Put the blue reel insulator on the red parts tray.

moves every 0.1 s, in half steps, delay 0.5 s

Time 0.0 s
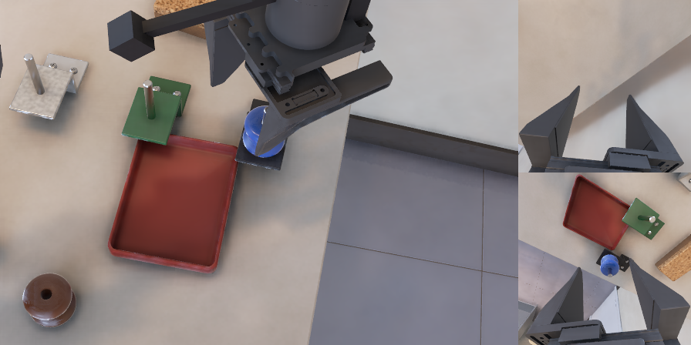C562 R505626328497600499451499587075 L432627456498600498451501587075

hold
R506506505503498497500
R515516514506498492500
R523532520508496485500
R526544521511496482500
R521546519511496482500
R515538514510496484500
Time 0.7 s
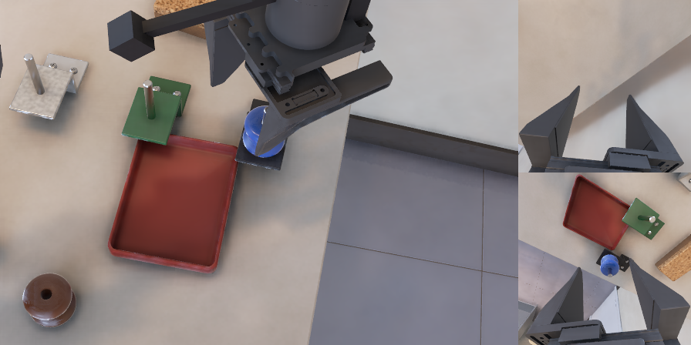C562 R505626328497600499451499587075 L432627456497600498451501587075

R507528508
R501526504503496495500
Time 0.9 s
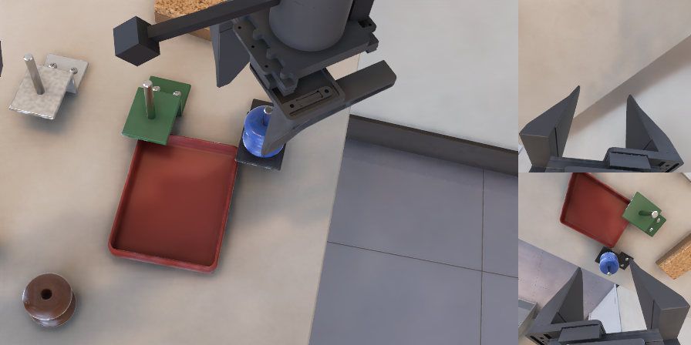C562 R507628330500600501450499587075 L432627456497600498451501587075

R499518503
R499508503
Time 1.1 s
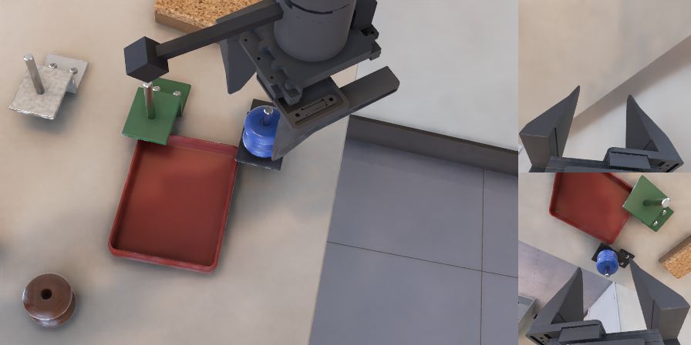C562 R510633331506600504450499587075 L432627456497600498451501587075

hold
R496500501500498500460
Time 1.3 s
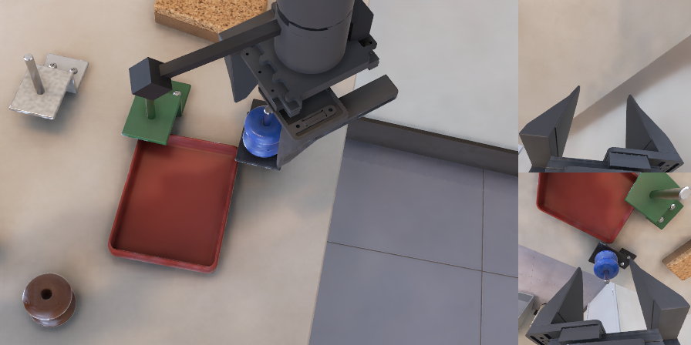C562 R511638332509599507449499586075 L432627456498600498451501587075

R496500501500498500460
R496500501500498500460
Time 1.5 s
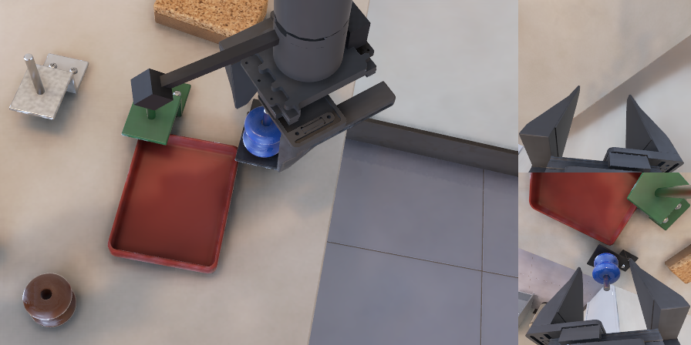C562 R511640332510599507449499586075 L432627456497600498451501587075

R496500501500498500460
hold
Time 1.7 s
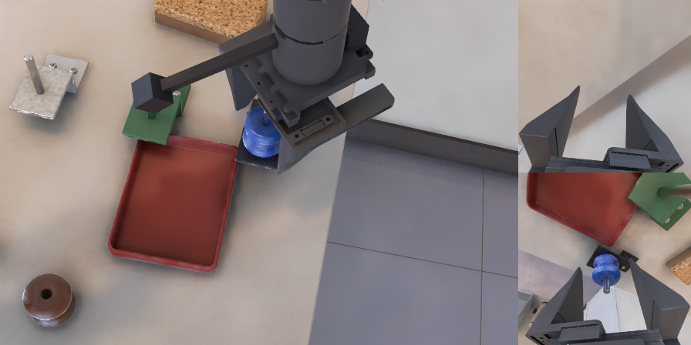C562 R511641333510599507449499586075 L432627456497600498451501587075

hold
R502486499499498498500
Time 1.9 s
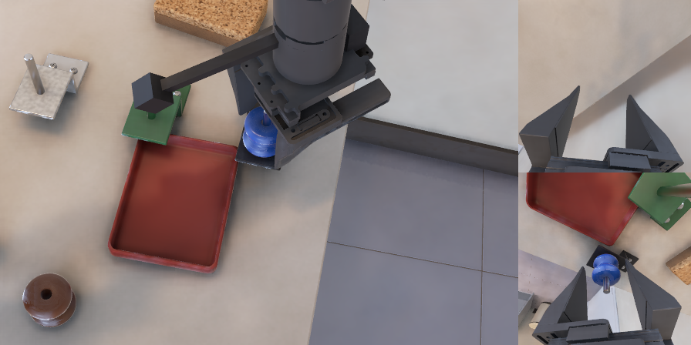C562 R511641333510599507449499586052 L432627456497600498451501587075

R504470501501498497500
R505454503
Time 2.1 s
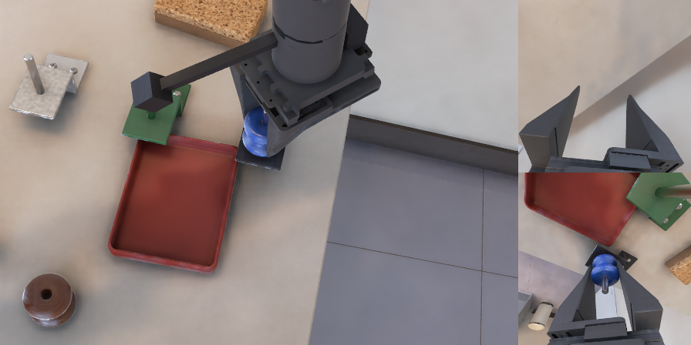C562 R511641333510599508449499586038 L432627456497600498451501587075

R504444505
R503436503
R503432501
R501434502
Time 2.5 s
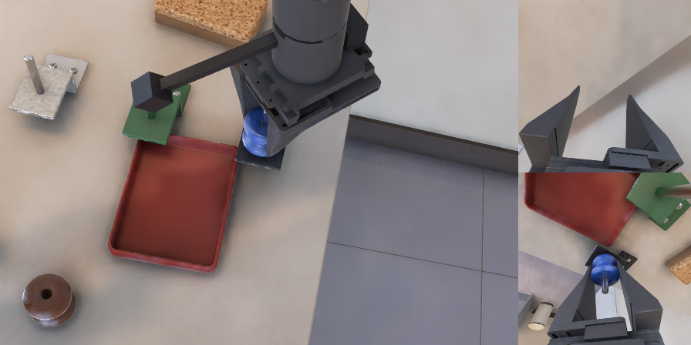C562 R511641333510599507449499586038 L432627456497600498451501587075

R499440498501498497500
R483448486500500500500
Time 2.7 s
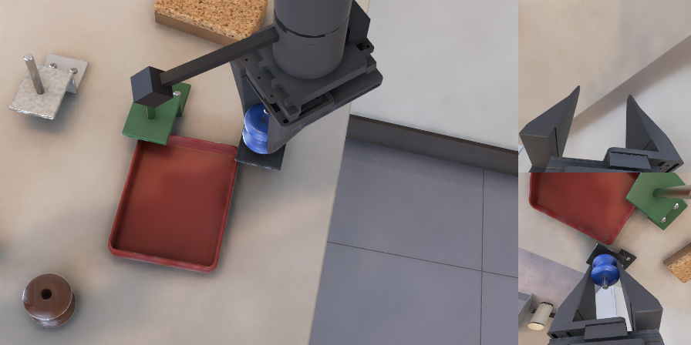C562 R511638333510599507449499586038 L432627456497600498451501587075

R466454471
R449466457503500497500
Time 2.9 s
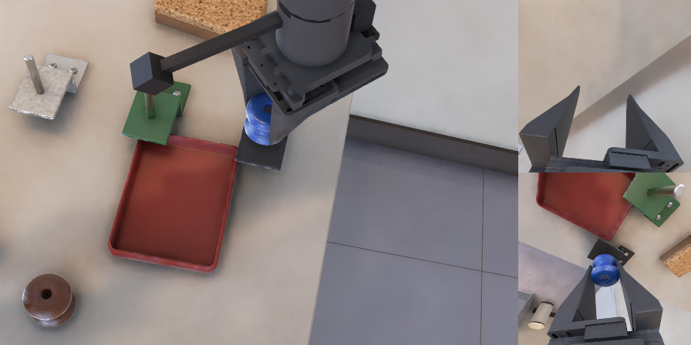C562 R511634333510599507449499586038 L432627456497600498451501587075

R435484445
R425514435503500497500
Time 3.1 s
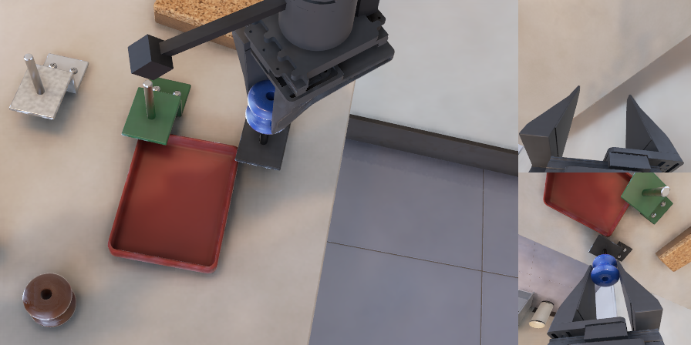C562 R511629333509599507449499586038 L432627456497600498451501587075

R427542435
R439568446
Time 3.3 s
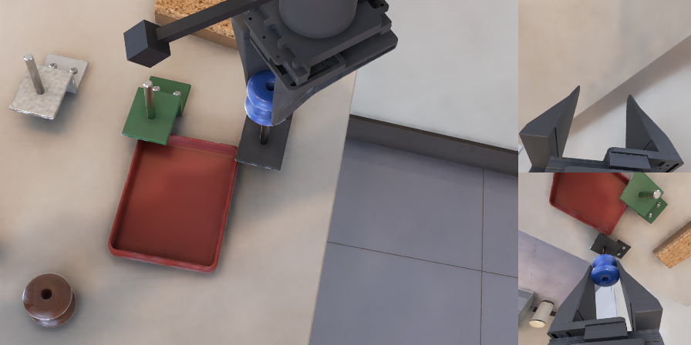C562 R510625332508599506449499586038 L432627456497600498451501587075

R459580465
R478574482502500499500
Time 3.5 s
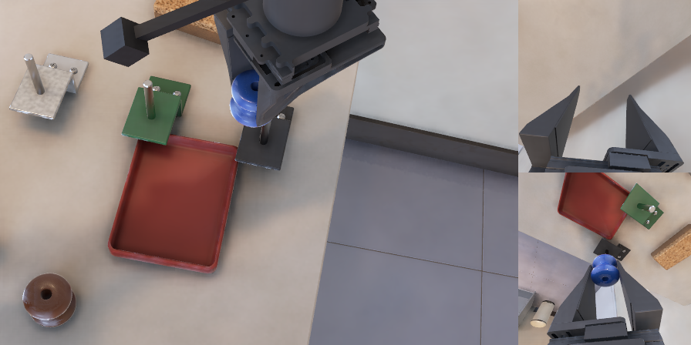C562 R506622329509599507449499586038 L432627456497600498451501587075

R487556492
R493530498502500499500
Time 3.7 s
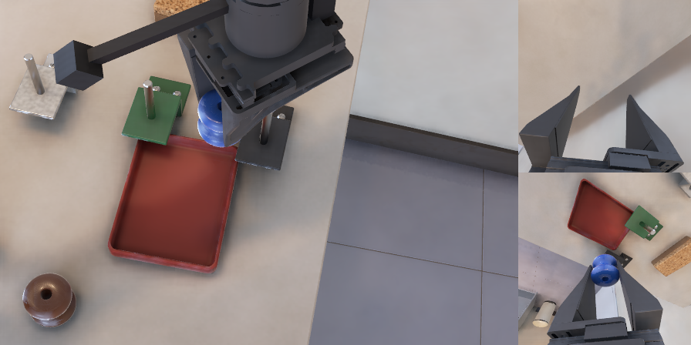C562 R499623323510599507449499586038 L432627456497600498451501587075

hold
hold
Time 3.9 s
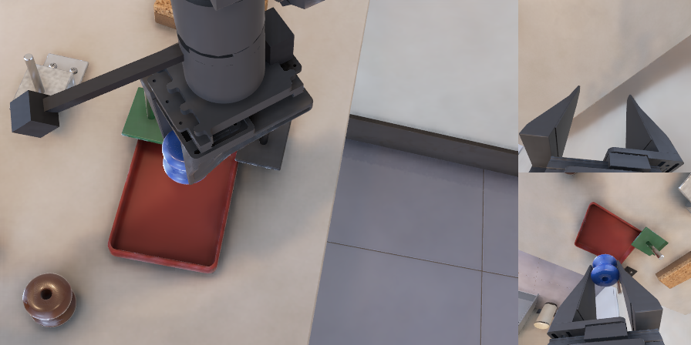C562 R492631316509599507449499586038 L432627456498600498451501587075

hold
R499520498
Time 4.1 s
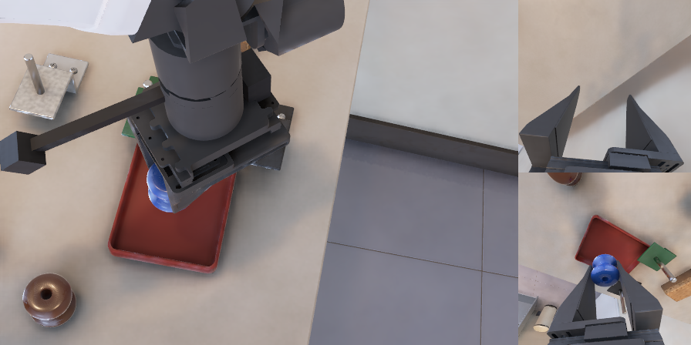C562 R490639315509599507449499586038 L432627456498600498451501587075

R501536496501502502500
R501540497
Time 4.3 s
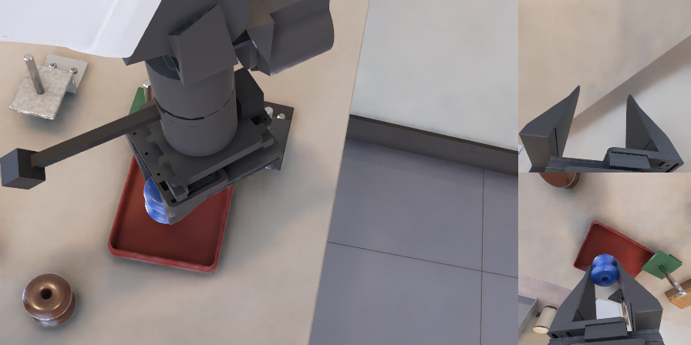C562 R490641315509599507449499586038 L432627456497600498451501587075

R503534501501500502500
R501528502
R498524501
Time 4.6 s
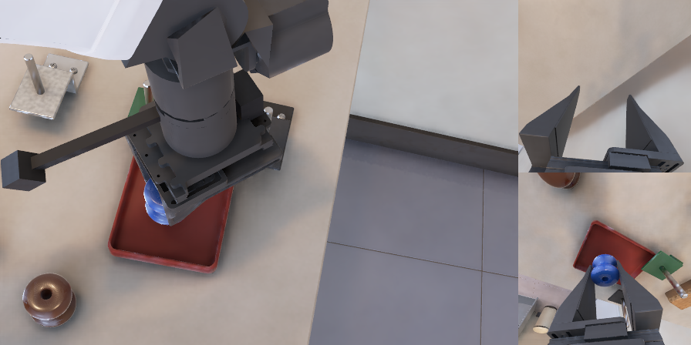C562 R490641315509599507449499586038 L432627456497600498451501587075

hold
R498510501
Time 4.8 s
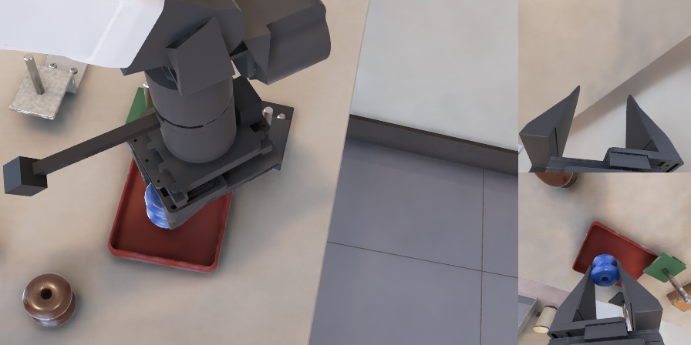C562 R490644314510599507450499586038 L432627456497600498451501587075

hold
hold
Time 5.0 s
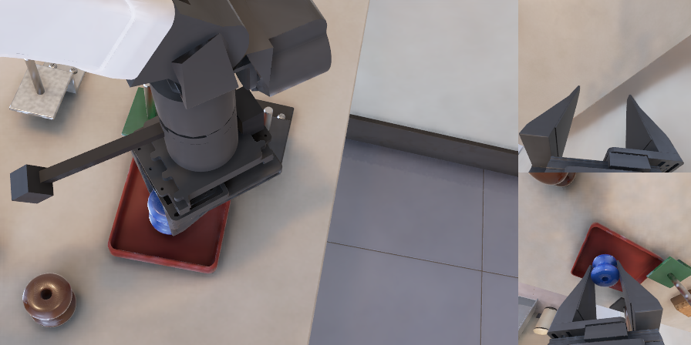C562 R491646314510599507450499586038 L432627456498600498451501587075

R496510501501500502523
hold
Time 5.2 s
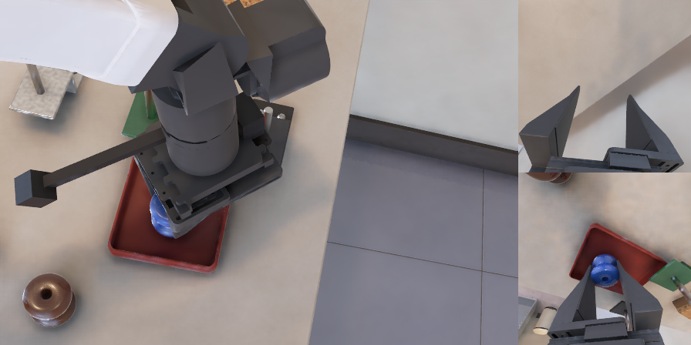C562 R491648315510599507450499586038 L432627456498600498451501587075

R497510499
hold
R499494503503500501500
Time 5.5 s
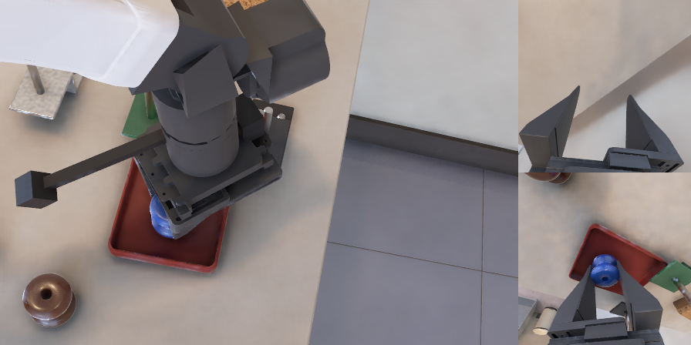C562 R491648315510599507450499586038 L432627456498600498451501587075

R502470506502500499500
R502444506501500497510
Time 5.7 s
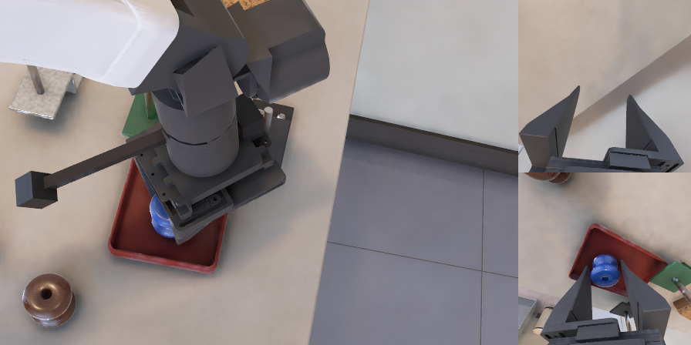C562 R491649315510599507450499586060 L432627456498600498451501587075

R506420505
R503410501505500494512
R496412499
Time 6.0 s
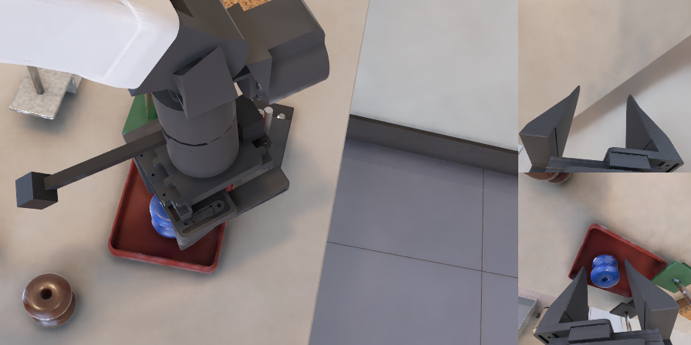C562 R491649315510599507450499587061 L432627456497600498451501587075

R491424497
R490442495
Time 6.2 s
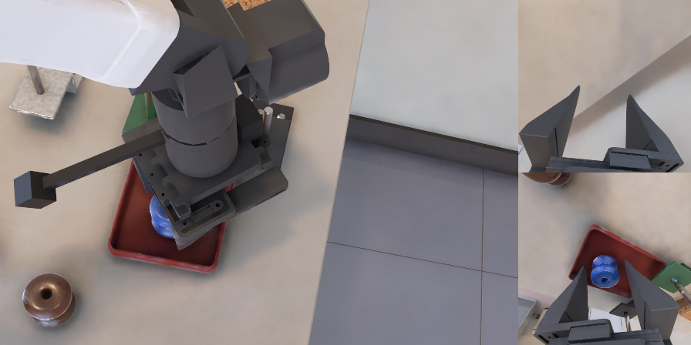C562 R490648315509599507450499586061 L432627456497600498451501587075

R495460497501500497500
R498476501
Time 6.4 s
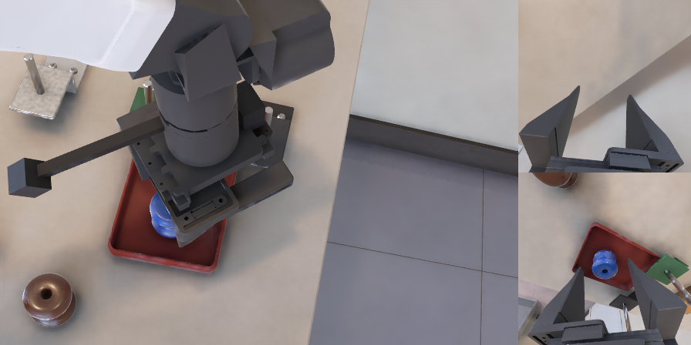C562 R490640315509599507450499587075 L432627456498600498451501587075

hold
hold
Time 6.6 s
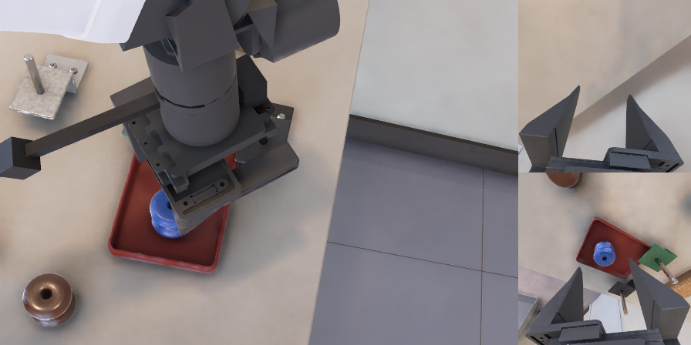C562 R490634315510599508450498586075 L432627456498600498451501587075

hold
hold
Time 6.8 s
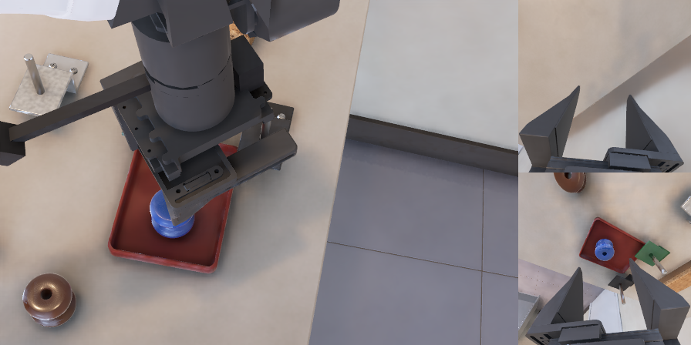C562 R489629314510599508450498587075 L432627456497600498451501587075

hold
hold
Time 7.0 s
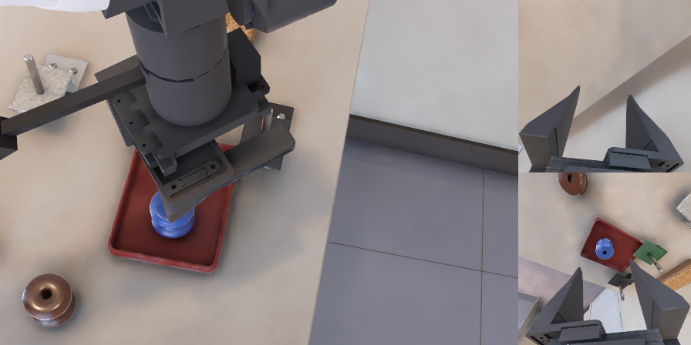C562 R488627314510599507450499586075 L432627456498600498451501587075

hold
hold
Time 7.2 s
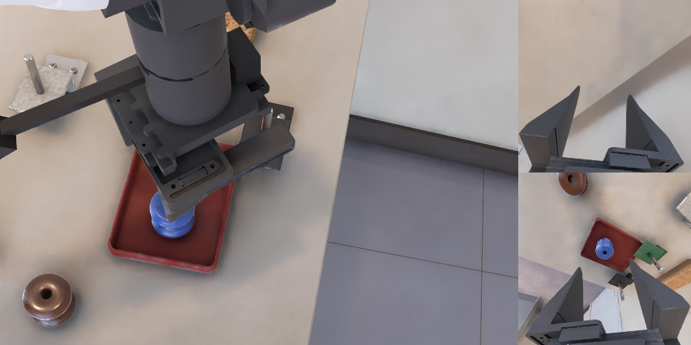C562 R488627314510599507450499586075 L432627456498600498451501587075

hold
hold
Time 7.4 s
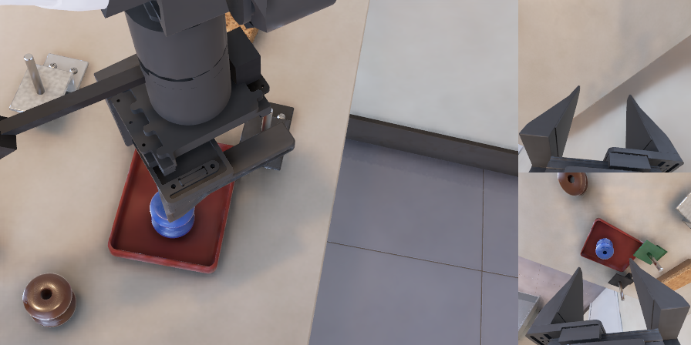C562 R488627314510599507450499586075 L432627456498600498451501587075

hold
hold
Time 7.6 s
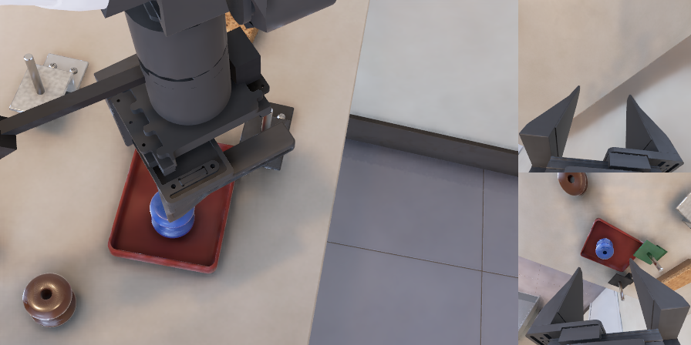C562 R488627314510599507450499586075 L432627456498600498451501587075

hold
hold
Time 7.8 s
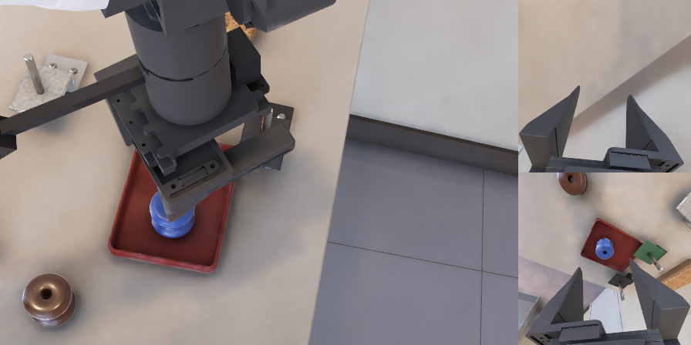C562 R488627314510599507450499586075 L432627456498600498451501587075

done
